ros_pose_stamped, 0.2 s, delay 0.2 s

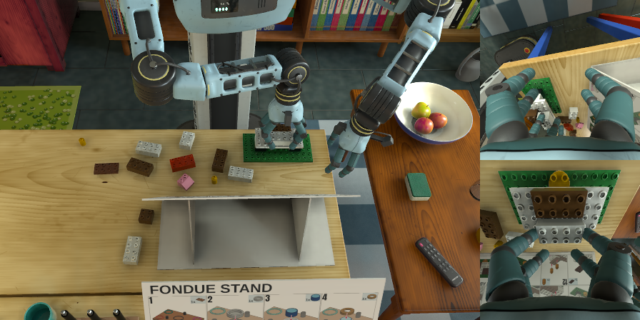R 392 56 87, 20 -4 -98, 21 98 0, 59, tips 19 -37 131, 19 38 131, -19 25 130, -19 -26 130. L 467 182 81, -8 -19 -98, 92 -40 0, 72, tips 19 44 131, 19 -44 131, -19 -44 131, -19 43 131. Base. Camera 1024 -238 1001, -54 16 -83, 23 97 4
right_pose: {position: {x: 0.3925, y: 0.0563, z: 0.0875}, orientation: {x: 0.103, y: 0.989, z: -0.012, w: 0.103}}
right_gripper: {position: 0.0587}
right_thumb: {thumb_x: 0.0186, thumb_y: -0.0367, thumb_z: 0.1307}
right_index: {index_x: 0.0186, index_y: 0.0381, index_z: 0.1311}
right_middle: {middle_x: -0.0186, middle_y: 0.0255, middle_z: 0.1300}
right_ring: {ring_x: -0.0186, ring_y: -0.0258, ring_z: 0.1300}
left_pose: {position: {x: 0.4674, y: 0.1824, z: 0.0807}, orientation: {x: 0.831, y: 0.547, z: -0.086, w: 0.059}}
left_gripper: {position: 0.0718}
left_thumb: {thumb_x: 0.0189, thumb_y: 0.0441, thumb_z: 0.1312}
left_index: {index_x: 0.0186, index_y: -0.0439, index_z: 0.1310}
left_middle: {middle_x: -0.0186, middle_y: -0.0436, middle_z: 0.1313}
left_ring: {ring_x: -0.0186, ring_y: 0.0434, ring_z: 0.1309}
base: {forward: 0.0000, left: 0.0000, turn_left: 0.000}

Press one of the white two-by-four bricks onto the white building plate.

right_pose: {position: {x: 0.3922, y: 0.0564, z: 0.0859}, orientation: {x: 0.103, y: 0.989, z: -0.012, w: 0.102}}
right_gripper: {position: 0.0419}
right_thumb: {thumb_x: 0.0186, thumb_y: -0.0013, thumb_z: 0.1188}
right_index: {index_x: 0.0186, index_y: -0.0143, index_z: 0.1071}
right_middle: {middle_x: -0.0186, middle_y: -0.0129, middle_z: 0.1108}
right_ring: {ring_x: -0.0186, ring_y: 0.0125, ring_z: 0.1109}
left_pose: {position: {x: 0.4674, y: 0.1825, z: 0.0807}, orientation: {x: 0.831, y: 0.547, z: -0.085, w: 0.058}}
left_gripper: {position: 0.0723}
left_thumb: {thumb_x: 0.0189, thumb_y: 0.0443, thumb_z: 0.1312}
left_index: {index_x: 0.0186, index_y: -0.0443, index_z: 0.1310}
left_middle: {middle_x: -0.0186, middle_y: -0.0436, middle_z: 0.1312}
left_ring: {ring_x: -0.0186, ring_y: 0.0444, ring_z: 0.1306}
